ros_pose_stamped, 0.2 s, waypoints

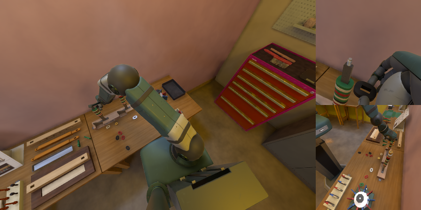R 562 420 269, -7 39 -92, 99 17 0, 12, tips 18 27 107, 17 65 108, 6 43 69. Base. Camera 5 150 978, 51 -18 -84, -33 -94 0
pose: {position: {x: 0.5618, y: 0.4200, z: 0.2693}, orientation: {x: -0.632, y: -0.749, z: -0.129, w: 0.153}}
gripper: {position: 0.0124}
thumb: {thumb_x: 0.0176, thumb_y: 0.0267, thumb_z: 0.1065}
index: {index_x: 0.0174, index_y: 0.0649, index_z: 0.1081}
middle: {middle_x: 0.0064, middle_y: 0.0434, middle_z: 0.0688}
base: {forward: 0.0000, left: 0.0000, turn_left: 0.000}

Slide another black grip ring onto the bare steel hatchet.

pose: {position: {x: 0.5830, y: 0.4385, z: 0.3033}, orientation: {x: -0.637, y: -0.742, z: -0.137, w: 0.158}}
gripper: {position: 0.0095}
thumb: {thumb_x: 0.0173, thumb_y: 0.0280, thumb_z: 0.1057}
index: {index_x: 0.0175, index_y: 0.0614, index_z: 0.1069}
middle: {middle_x: 0.0064, middle_y: 0.0434, middle_z: 0.0687}
base: {forward: 0.0001, left: 0.0000, turn_left: 0.000}
